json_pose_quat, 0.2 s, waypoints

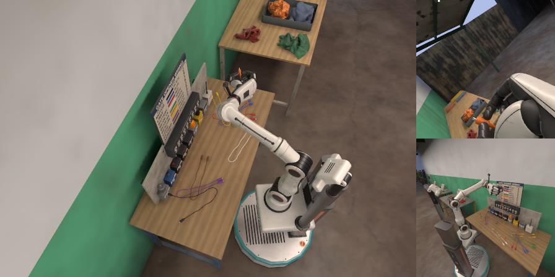R 271 -489 683, 16 -95 -26, -99 -17 1, 0, tips 26 51 155, 26 80 157, 9 64 89, -14 61 79, -31 60 72. Base. Camera 426 547 1819, 2 -50 -87, -100 5 -5
{"arm": {"position": [0.271, -0.489, 0.683], "rotation": [0.393, 0.609, -0.512, 0.462], "gripper": 0.000, "thumb": [0.026, 0.051, 0.155], "index": [0.026, 0.080, 0.157], "middle": [0.009, 0.064, 0.089], "ring": [-0.014, 0.061, 0.079], "little": [-0.031, 0.060, 0.072]}, "base": [0.000, 0.000, 0.000]}

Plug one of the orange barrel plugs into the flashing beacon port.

{"arm": {"thumb": [0.027, 0.056, 0.153], "index": [0.027, 0.076, 0.154], "ring": [-0.015, 0.061, 0.080], "little": [-0.030, 0.059, 0.073]}}
